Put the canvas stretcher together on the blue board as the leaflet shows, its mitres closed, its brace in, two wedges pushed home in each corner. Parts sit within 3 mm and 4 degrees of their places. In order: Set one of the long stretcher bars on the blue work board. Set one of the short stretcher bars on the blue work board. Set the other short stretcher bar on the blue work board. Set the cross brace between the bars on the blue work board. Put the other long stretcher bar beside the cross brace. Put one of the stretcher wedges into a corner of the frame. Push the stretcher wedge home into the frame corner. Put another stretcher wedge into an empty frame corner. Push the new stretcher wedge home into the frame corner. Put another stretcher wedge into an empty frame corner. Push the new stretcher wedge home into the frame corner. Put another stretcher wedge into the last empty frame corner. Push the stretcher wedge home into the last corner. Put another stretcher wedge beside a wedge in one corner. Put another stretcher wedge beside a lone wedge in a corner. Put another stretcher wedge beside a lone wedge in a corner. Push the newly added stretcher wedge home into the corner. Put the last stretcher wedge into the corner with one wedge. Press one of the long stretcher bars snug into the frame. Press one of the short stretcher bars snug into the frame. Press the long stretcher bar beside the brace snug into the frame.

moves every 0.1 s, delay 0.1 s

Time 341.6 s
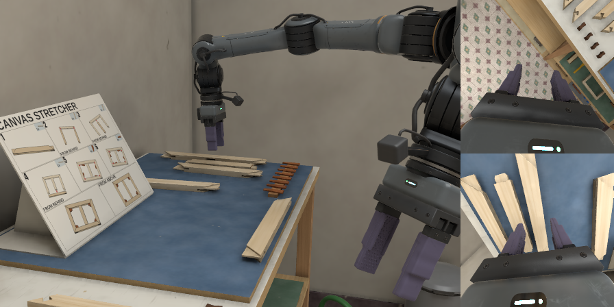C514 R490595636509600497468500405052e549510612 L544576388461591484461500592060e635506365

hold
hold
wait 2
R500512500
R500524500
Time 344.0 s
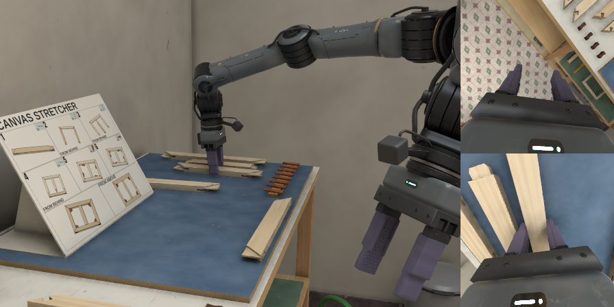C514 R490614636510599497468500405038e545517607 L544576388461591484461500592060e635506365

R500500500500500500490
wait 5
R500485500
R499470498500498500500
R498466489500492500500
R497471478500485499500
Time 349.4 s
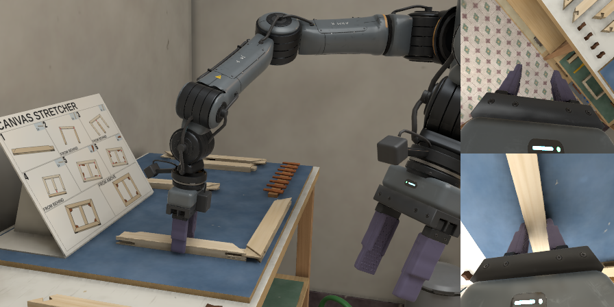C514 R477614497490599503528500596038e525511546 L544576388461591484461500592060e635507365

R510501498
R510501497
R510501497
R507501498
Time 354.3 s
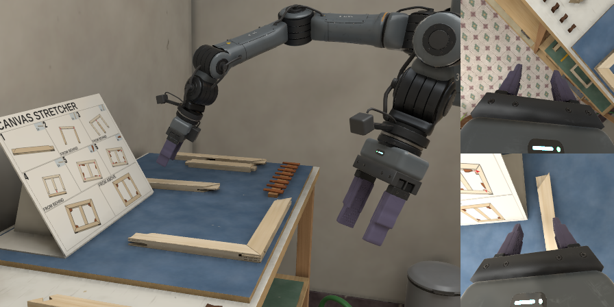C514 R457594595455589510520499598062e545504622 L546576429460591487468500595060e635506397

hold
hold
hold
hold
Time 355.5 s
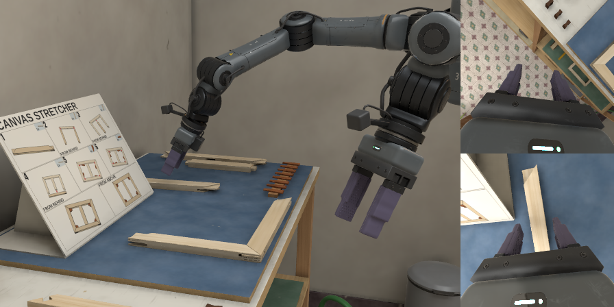C514 R458605599455589510520499598062e546509626 L546576432460591487468500595060e635506403

R500522500
R500516500499500501500
R500511500
R500505501500500500500
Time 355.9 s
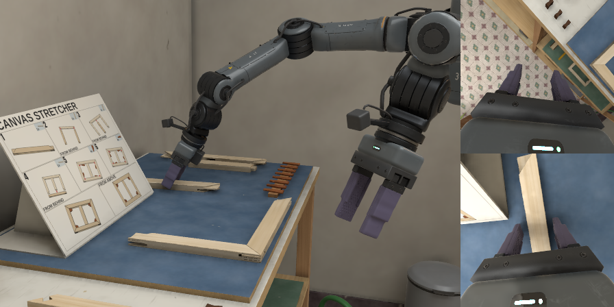C514 R458612599454588509520500598062e546513624 L546576432460591487468500595060e635506403

hold
hold
R500500500500500500460
R500500500500500500460
R500500500500500500460
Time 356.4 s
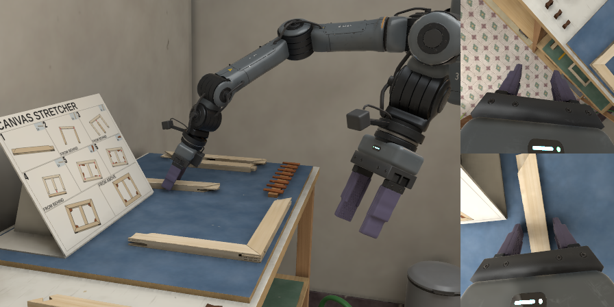C514 R458613599454588509520500598062e546513624 L546576432460591487468500595060e635506403

hold
R500500500500500500460
R500500500500500500462
hold
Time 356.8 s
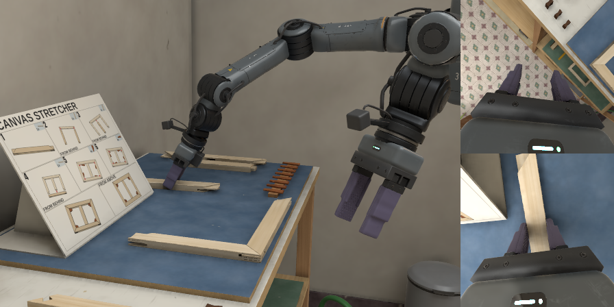C514 R458613599454588509520500598038e546513624 L546576432460591487468500595060e635506403

hold
R500484500
R502469499
R510466493
R521473486500501500500e507481512
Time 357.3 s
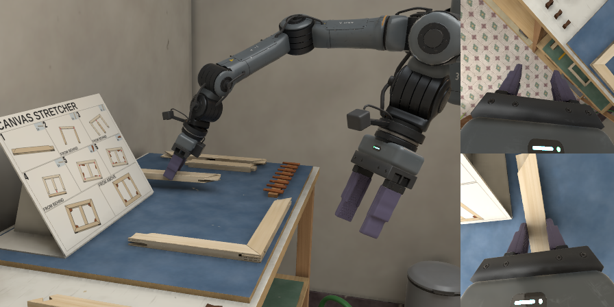C514 R460602598454588509520500598038e548508628 L545576432460591487468500595060e635506403

R534486478500502500500
R542498473500503499500
R545505470500503499500
R544505471500503500500
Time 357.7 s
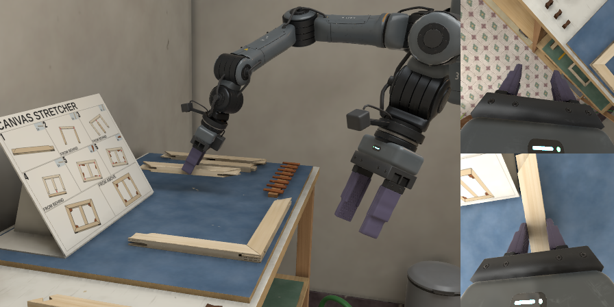C514 R475599588455588511524500597038e549505631 L546576432460591487468500595060e635506403

R540504474500503500500
R534504478
R524503483500501499500
R515502490500501500500
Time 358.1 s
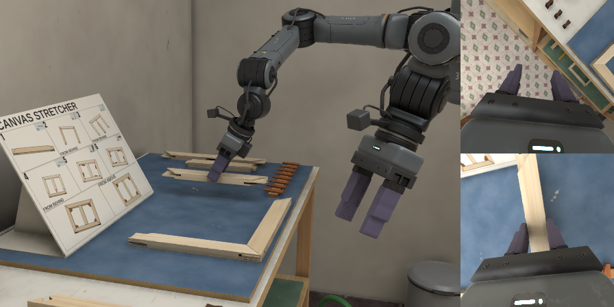C514 R491601578455588512527500596038e549506630 L546576432460591487468500595060e635506403

R507501496
hold
hold
hold
hold
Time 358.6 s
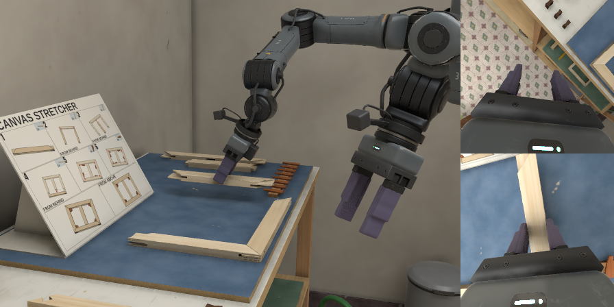C514 R494601576455588513527500596038e548506629 L546576432460591487468500595060e635506403

R499509500e497501496
R499519499e495505493
R500521499
R500520499500500499500
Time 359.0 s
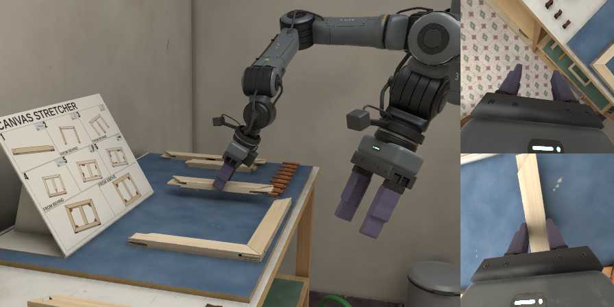C514 R493607575455588513528500596038e547507627 L546576432460591487468500595060e635506403

R499516500
R500510500
R504505499
R508502498
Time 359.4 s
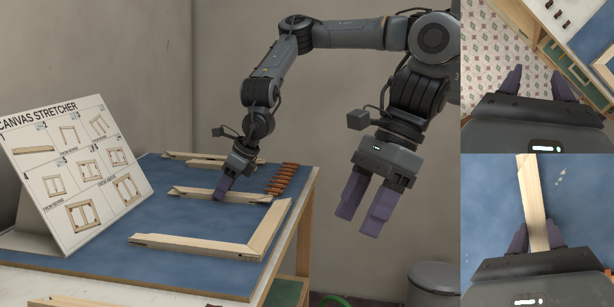C514 R494613575455589513528500596038e546510625 L546576432460591487468500595060e635506403

R511501497
R511501497
R510501497
R510501498
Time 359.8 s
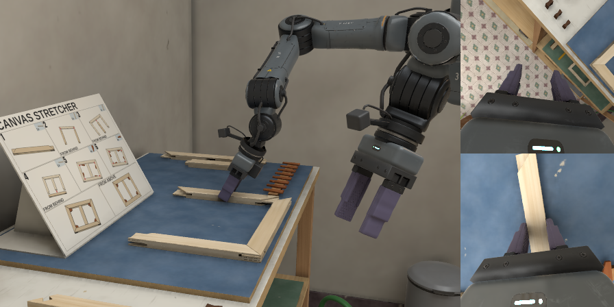C514 R498613574455588513528500596038e546511625 L546576432460591487468500595060e635506403

R511501497
R510501498
R510501497
R509501497
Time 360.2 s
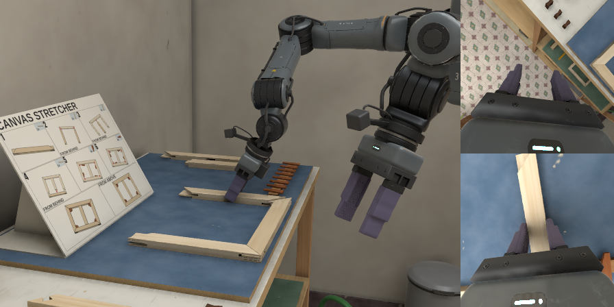C514 R502613573455588513528500596038e546511625 L546576432460591487468500595060e635506403

R507501498
R505501499
R503501499
R503501500
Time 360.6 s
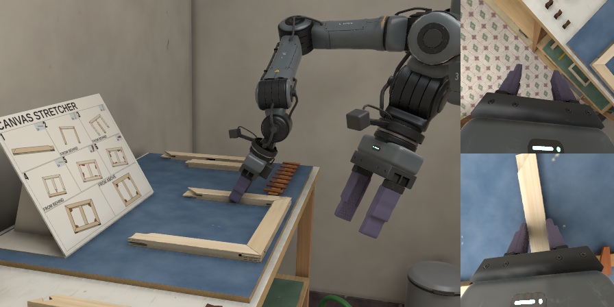C514 R504613572455589513528500596038e546511625 L546576432460591487468500595060e635506403

hold
R501501500
hold
hold
R500501500500500500522
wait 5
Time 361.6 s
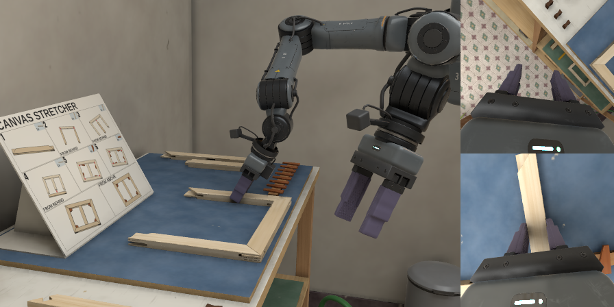C514 R504613572455589513528500596038e546511625 L546576432460591487468500595060e635506403

hold
hold
hold
hold
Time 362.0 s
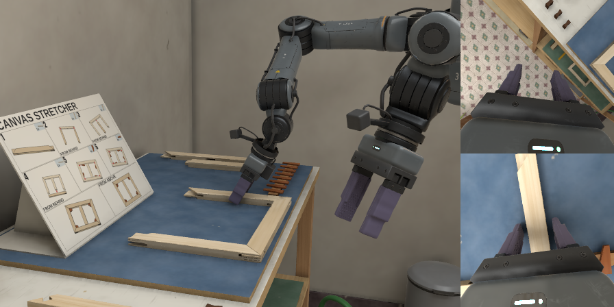C514 R505613572455589513528500596060e546511625 L546576432460591487468500595060e635506403

R500485500
R500471501e502484506
R499465505
R498467513
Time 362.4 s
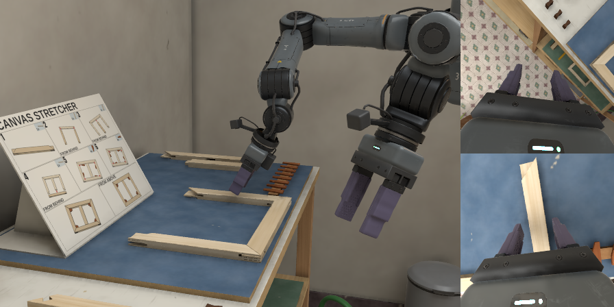C514 R504605573455588513527500596060e547508626 L546576432460591487468500595060e635506403

R496476527
R494486540500500499500
R493493547
R492497549
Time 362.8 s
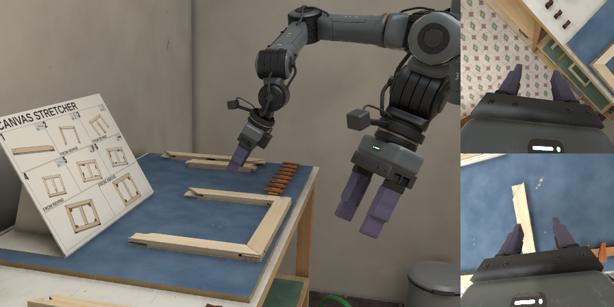C514 R502595586456589513528500596060e554504639 L546576432460591487468500595060e635506403

R492499550
R492499550
R492499550500500499500
R492500550
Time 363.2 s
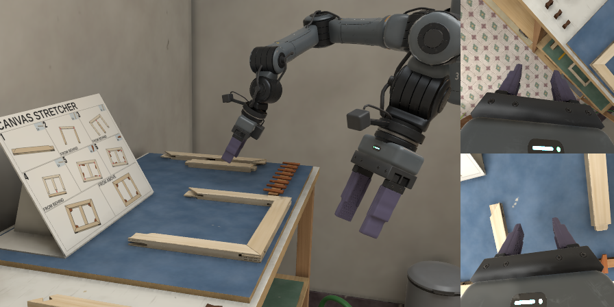C514 R499595611457589513527500596060e571508657 L546576432460591487468500595060e635506403

R492499549
R493499550500500500503
R493499550
R492499549
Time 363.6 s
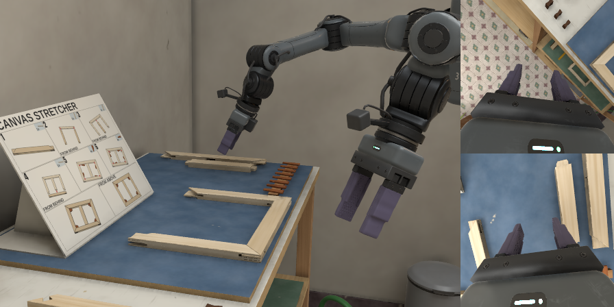C514 R495594633457590512527500596060e583510665 L546576432460591487468500595060e635506403

R493499543
R495500535500500500503
R497500524
R498499515
